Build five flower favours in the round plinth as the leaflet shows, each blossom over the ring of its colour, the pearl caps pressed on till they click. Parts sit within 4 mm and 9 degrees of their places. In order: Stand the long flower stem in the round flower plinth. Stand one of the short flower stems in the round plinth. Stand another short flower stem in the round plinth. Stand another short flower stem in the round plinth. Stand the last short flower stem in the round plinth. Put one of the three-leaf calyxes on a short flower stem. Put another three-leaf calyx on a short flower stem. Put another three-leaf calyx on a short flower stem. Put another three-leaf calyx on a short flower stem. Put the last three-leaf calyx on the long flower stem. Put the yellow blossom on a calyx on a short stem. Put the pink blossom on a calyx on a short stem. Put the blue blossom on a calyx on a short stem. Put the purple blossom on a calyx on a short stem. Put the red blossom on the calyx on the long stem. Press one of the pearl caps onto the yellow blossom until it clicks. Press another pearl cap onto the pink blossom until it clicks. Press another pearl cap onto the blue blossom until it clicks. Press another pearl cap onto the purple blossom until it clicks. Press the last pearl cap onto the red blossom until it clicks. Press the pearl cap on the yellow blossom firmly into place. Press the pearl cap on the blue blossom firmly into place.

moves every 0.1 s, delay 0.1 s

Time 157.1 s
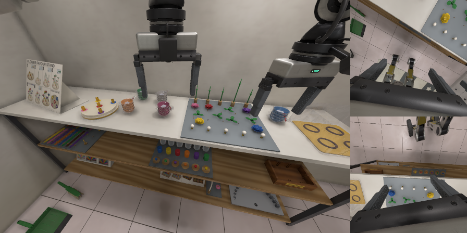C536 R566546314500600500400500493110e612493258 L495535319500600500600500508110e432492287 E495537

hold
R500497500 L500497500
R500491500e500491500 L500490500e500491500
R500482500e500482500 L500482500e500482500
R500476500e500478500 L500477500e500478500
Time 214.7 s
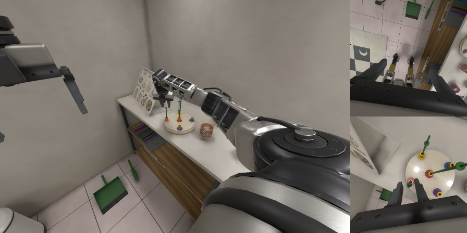C535 R486592409507593537598500482030e536552341 L437536295500600500571500570110e410493230 E455535

R501478500
R504465499500501500500
R510458497500502500500
R524461495500504500500
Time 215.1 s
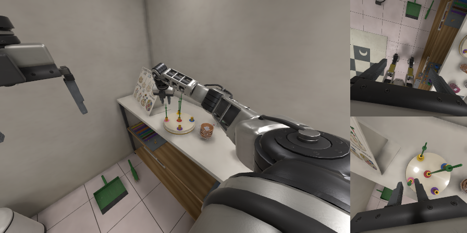C535 R487581409507593537598500481030e537546343 L437536295500600500571500570110e410493230 E455535

R537469492500505500500
R545479490499507500500
R549487489499508500500
R550493489500508500500
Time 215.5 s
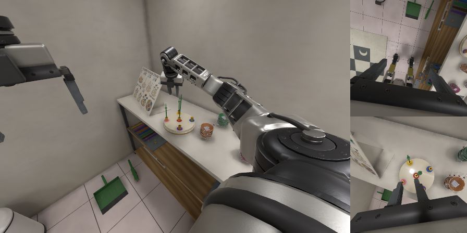C535 R504569405510593536596501472030e552543341 L437536295500600500571500570110e410493230 E455535

R551496488500508500500
R552497488499508499500
R552497488499508500500
R551498488499508500500
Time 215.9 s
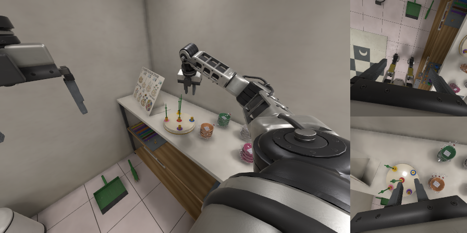C535 R526566400515593535592500461030e571541335 L437536295500600500571500570110e410493230 E455535

R551498488499508500500
R551498489500508500500
R551497488500508500500
R551497488500508500500
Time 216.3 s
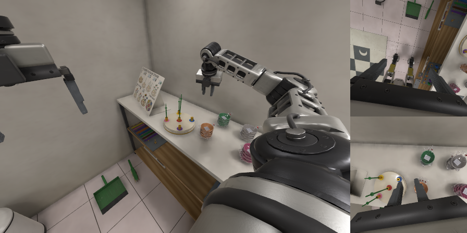C535 R549565394518593533587501450030e588532323 L437536295500600500571500570110e410493230 E455535

R551497488500508500500
R549498489499508500500
R545498490499507500500e516486476
R535498492500505500500e512492481
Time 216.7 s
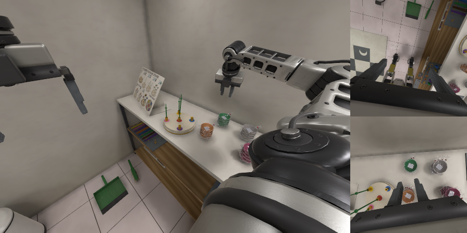C535 R571564389522593530580500440030e597523311 L437536295500600500571500570110e410493230 E455535

R524498494500504500500
R512499497
R504500499
hold
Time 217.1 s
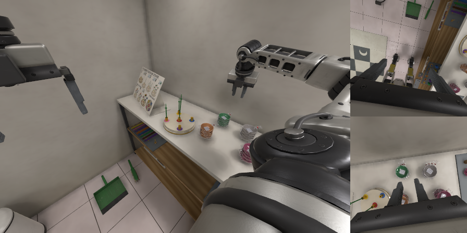C535 R580564387523593529577500436030e599522307 L437536295500600500571500570110e410493230 E455535

hold
B499500500
B494500500
B486500500
B477500500
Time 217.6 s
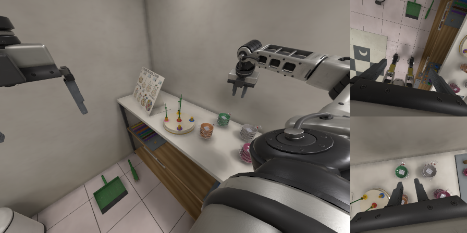C535 R580564387524593529577500436030e600522306 L437536295500600500571500570110e411493228 E455535

B467500500
B458500501
B451500501
B445500500
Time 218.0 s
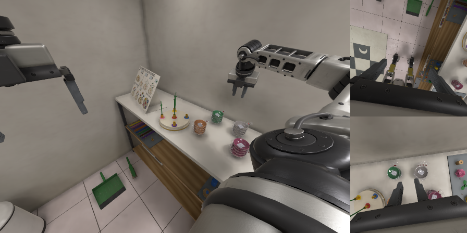C535 R580564387524593529577500436030e601522305 L437536295500600500571500570110e412493227 E455535

R500500500 B440500500
B436500501
B433500501
B432500500
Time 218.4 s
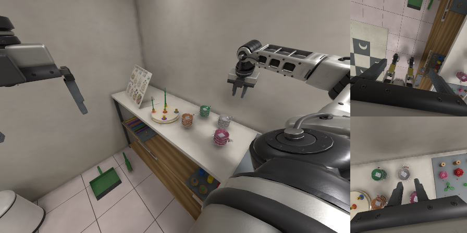C535 R580564387524593529577500436030e602522304 L437536295500600500571500570110e412493227 E455535

B433500500
B436500501
B439500501
B443500500
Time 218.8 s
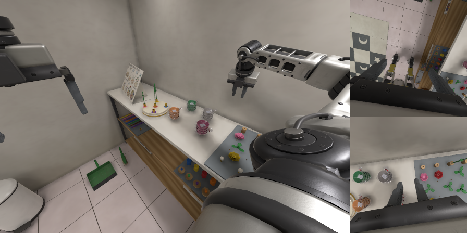C535 R580564387523593529577500436030e601522305 L437536295500600500571500570110e412493227 E455535

B449500500
B457500500
B465500501
B473500501
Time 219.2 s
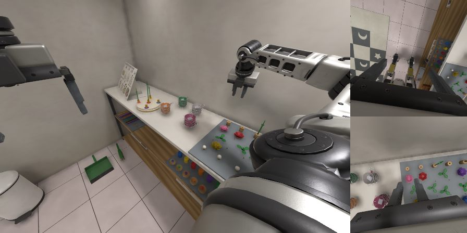C535 R580564387523593529577501436030e600522306 L437536295500600500571500570110e410493228 E455535

B482500500
hold
hold
hold
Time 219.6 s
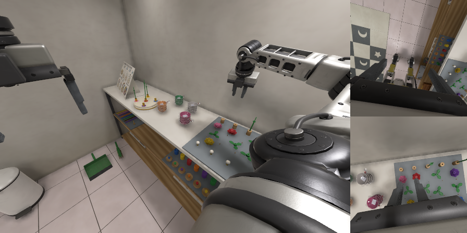C535 R580564387523593529577501436030e599522307 L437536295500600500571500570110e409493230 E455535

hold
hold
hold
hold
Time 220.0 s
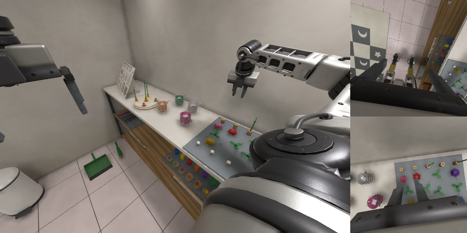C535 R580564387523593529577500436030e599522307 L437536295500600500571500570110e409493230 E455535

R509504498500502500500
R520508496500504500500
R530512493500506500500
R537515492500507500500
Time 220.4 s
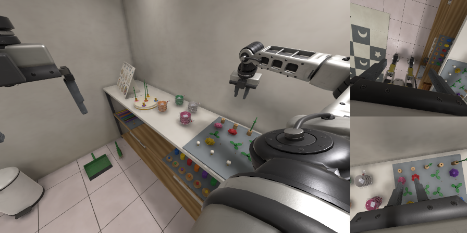C535 R586566386525593528574500433030e601520303 L437536295500600500571500570110e410493230 E455535

R540517491500507500500
R539519491500507500500
R536521492500507499500
R531522493500506499500
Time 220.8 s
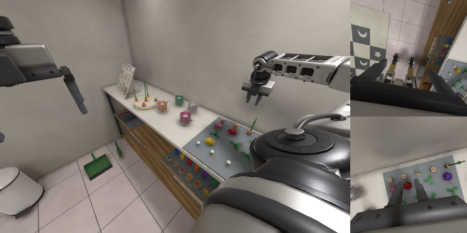C535 R603575382528593525566500425030e603519298 L437536295500600500571500570110e409493230 E455535

R522521495500505500500e503505496
R512519497
R504515499
R501510500
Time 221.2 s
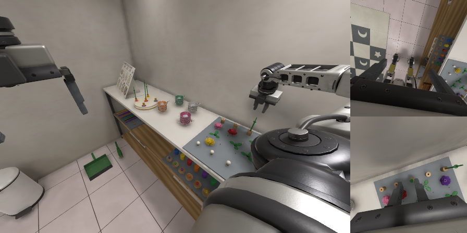C535 R611584380529593523562500422030e604520297 L437536295500600500571500570110e409493230 E455535

R500507500
R500505500
R500503500
hold
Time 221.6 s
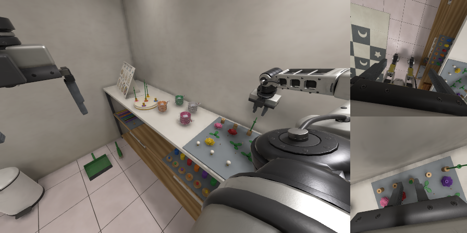C535 R611587380529593523562500422030e604521297 L437537295500600500571500570110e409493230 E455535

R500501500
hold
hold
hold
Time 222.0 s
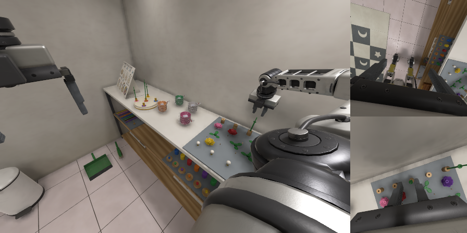C535 R611587380529593523562500422030e604521297 L437537295500600500571500570110e409493230 E455535

R501506500500502500500
R502513499500504500500
R502517499500503500500
R501518499500502500500
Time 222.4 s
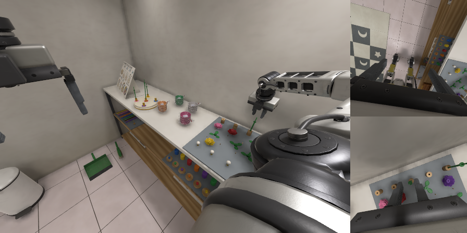C535 R612592380530593522559500419030e604521298 L437537295500600500571500570110e409493230 E455535

R500517500
R500514500
R501509500
R500504500
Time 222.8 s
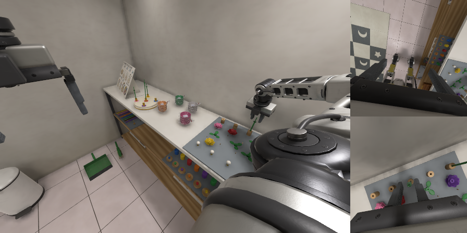C535 R612598380530593522558500419030e603522300 L437537295500600500571500570110e409493230 E455535

hold
hold
R500500500500500500470
hold
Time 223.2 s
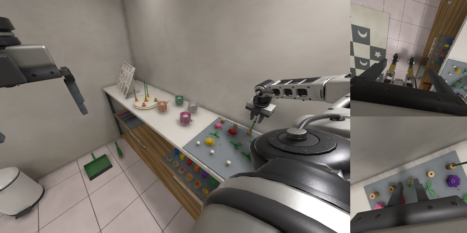C535 R612598380530593522558500419029e603522300 L437537295500600500571500570110e409493230 E455535

hold
hold
R500498500
R500490500
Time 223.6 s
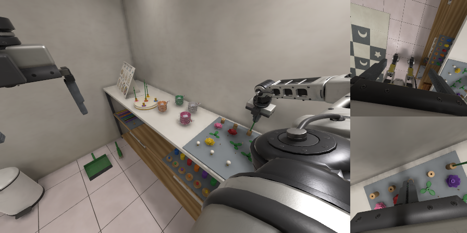C535 R612598380530593522558500419002e603522300 L437537295500600500571500570110e409493230 E455535

R500480500
R497468501500499500500e502497495
R492462504500498500500e502499494
R477468509500494500500
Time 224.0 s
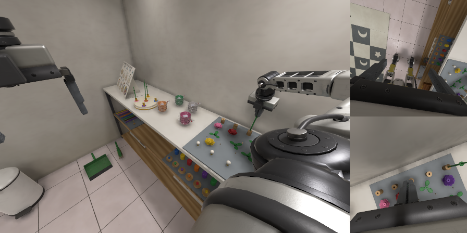C535 R610585380530593522560500420002e604521298 L437536295500600500571500570110e409493230 E455535

R463478515500490500500
R455486518500488499500
R453489518500488500500
R453490518500488500500
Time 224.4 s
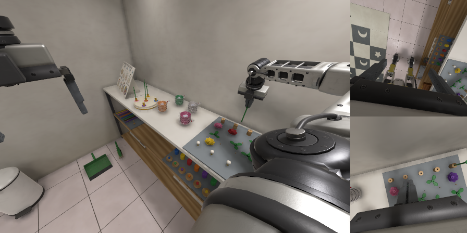C535 R592577387526593527572500431002e601522304 L437536295500600500571500570110e410493230 E455535

R454492518500487500500
R453492518500487500500
R453492518500488500500
R453492518500488500500
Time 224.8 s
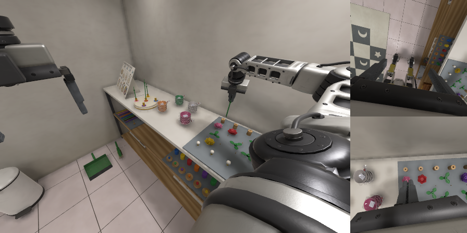C535 R571573396521593531584500446002e594527315 L437536295500600500571500570110e410493230 E455535

R454493517500488500500
R455493517500488500500
R458493516500489500500
R468494512500491501500
